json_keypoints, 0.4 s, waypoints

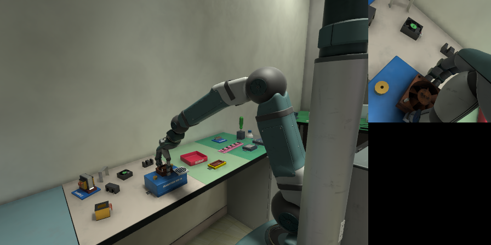R 559 153 87, -8 8 -99, 99 13 -7, 50, tips 15 14 124, 23 79 125, 6 79 125. Camera -162 460 469, 84 -50 -22, -52 -85 -5
{"arm": {"points": [568.1, 143.6, 206.0, 523.8, 148.7, 89.2, 593.3, 157.6, 84.3], "thumb": [14.9, 14.1, 124.4], "index": [23.3, 79.1, 125.4], "middle": [5.9, 79.3, 125.1]}}

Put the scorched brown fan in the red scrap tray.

{"arm": {"points": [568.2, 143.8, 230.5, 531.3, 149.8, 113.1, 586.1, 156.8, 109.3], "thumb": [18.1, 52.7, 113.0], "index": [21.6, 57.5, 121.3], "middle": [5.4, 59.4, 119.1]}}
